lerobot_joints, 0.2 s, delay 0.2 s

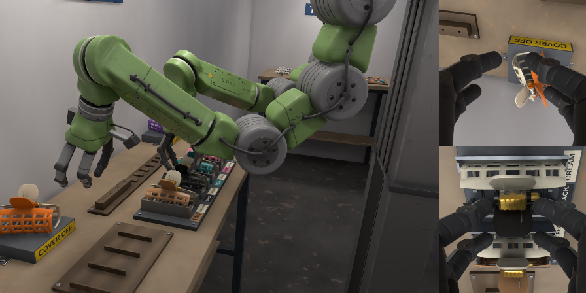R joints -37 0 47 65 122 145 -22, 436 72 948, 0 0 -100, -100 -1 0, 37, tips 18 -26 147, 18 27 146, -18 29 147, -18 -29 146. L joints 25 4 35 86 143 142 21, 547 332 1019, 35 -16 -92, 0 98 -17, 20, tips 19 18 147, 18 -18 147, -18 -40 147, -18 41 147. Torso joints 792. Base. Camera 127 899 1333, 23 -91 -35, -96 -26 4
{"right_j1.pos": -37.1, "right_j2.pos": -0.3, "right_j3.pos": 47.3, "right_j4.pos": 64.6, "right_j5.pos": 122.2, "right_j6.pos": 145.0, "right_j7.pos": -21.5, "right_grip.pos": 29, "right_thumb_x.pos": 18.4, "right_thumb_y.pos": -26.4, "right_thumb_z.pos": 147.0, "right_index_x.pos": 18.4, "right_index_y.pos": 26.6, "right_index_z.pos": 146.3, "right_middle_x.pos": -18.4, "right_middle_y.pos": 29.2, "right_middle_z.pos": 146.7, "right_ring_x.pos": -18.4, "right_ring_y.pos": -29.1, "right_ring_z.pos": 146.4, "left_j1.pos": 24.7, "left_j2.pos": 4.2, "left_j3.pos": 35.4, "left_j4.pos": 86.2, "left_j5.pos": 142.9, "left_j6.pos": 141.6, "left_j7.pos": 20.6, "left_grip.pos": 16, "left_thumb_x.pos": 18.5, "left_thumb_y.pos": 18.1, "left_thumb_z.pos": 146.8, "left_index_x.pos": 18.4, "left_index_y.pos": -18.2, "left_index_z.pos": 146.6, "left_middle_x.pos": -18.4, "left_middle_y.pos": -40.4, "left_middle_z.pos": 147.0, "left_ring_x.pos": -18.4, "left_ring_y.pos": 41.2, "left_ring_z.pos": 147.0, "t1.pos": 791.7, "forward.pos": 0.0, "left.pos": 0.0, "turn_left.pos": 0.0}

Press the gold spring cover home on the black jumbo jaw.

{"right_j1.pos": -37.0, "right_j2.pos": -0.6, "right_j3.pos": 49.6, "right_j4.pos": 63.7, "right_j5.pos": 120.2, "right_j6.pos": 147.5, "right_j7.pos": -22.7, "right_grip.pos": 29, "right_thumb_x.pos": 18.4, "right_thumb_y.pos": -26.4, "right_thumb_z.pos": 147.0, "right_index_x.pos": 18.4, "right_index_y.pos": 26.8, "right_index_z.pos": 146.4, "right_middle_x.pos": -18.4, "right_middle_y.pos": 29.1, "right_middle_z.pos": 146.6, "right_ring_x.pos": -18.4, "right_ring_y.pos": -29.3, "right_ring_z.pos": 146.4, "left_j1.pos": 24.7, "left_j2.pos": 4.2, "left_j3.pos": 35.4, "left_j4.pos": 86.2, "left_j5.pos": 142.9, "left_j6.pos": 141.6, "left_j7.pos": 20.6, "left_grip.pos": 16, "left_thumb_x.pos": 18.5, "left_thumb_y.pos": 18.2, "left_thumb_z.pos": 146.8, "left_index_x.pos": 18.4, "left_index_y.pos": -18.5, "left_index_z.pos": 146.8, "left_middle_x.pos": -18.4, "left_middle_y.pos": -40.7, "left_middle_z.pos": 147.0, "left_ring_x.pos": -18.4, "left_ring_y.pos": 41.5, "left_ring_z.pos": 147.0, "t1.pos": 791.7, "forward.pos": 0.1, "left.pos": 0.0, "turn_left.pos": 0.0}
